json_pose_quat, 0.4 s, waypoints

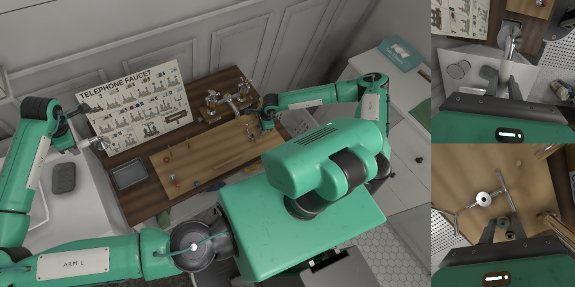R 505 -258 26, 0 0 -100, 98 -21 0, 38. L 506 498 343, 0 0 -100, -99 -13 0, 23. Base. Camera -6 270 1141, 41 -23 -88, -38 -92 7
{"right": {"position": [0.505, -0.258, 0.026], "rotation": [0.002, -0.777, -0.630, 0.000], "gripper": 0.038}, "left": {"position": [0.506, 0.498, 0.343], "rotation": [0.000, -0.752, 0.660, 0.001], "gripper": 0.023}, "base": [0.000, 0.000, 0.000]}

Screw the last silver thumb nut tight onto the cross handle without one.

{"right": {"position": [0.505, -0.258, 0.027], "gripper": 0.000}, "left": {"position": [0.506, 0.498, 0.344], "gripper": 0.000}}
